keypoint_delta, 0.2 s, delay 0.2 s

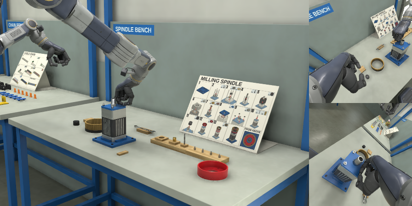R -130 372 1566, 0 100 0, -77 0 64, 0, tips 18 36 105, 19 56 107, 6 43 71, -10 40 63, -21 39 57. L -459 230 1775, 18 94 -29, -86 1 -51, 8, tips 18 -30 106, 18 -64 108, 6 -43 74, -10 -40 66, -21 -39 59. Base. Camera 1382, 0 22 98, 100 -1 0

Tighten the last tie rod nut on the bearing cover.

R500501500500500495504501500t500504498i500495497m500500495r500500496l500501497 L500500500496500498504500502t500500500i499500500m500500500r500500499l500500500 B500500500
